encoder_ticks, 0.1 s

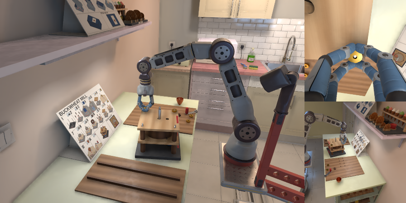R joints -1 20 91 0 69 -13, 849 11 197, 0 0 -100, 97 25 -1, 0, tips 19 -5 146, 18 6 145, -18 4 145, -18 -4 145. Torso joints 338. Base. Camera 552 1036 746, 22 -88 -43, -97 -25 1
2035,2270,3086,2047,2839,1896,0,19,-5,146,18,6,145,-18,4,145,-18,-4,145,338,0,0,2048

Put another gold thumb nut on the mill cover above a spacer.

2035,2271,3086,2049,2839,2255,0,18,7,140,18,-11,136,-18,-12,137,-18,11,137,338,0,0,2048
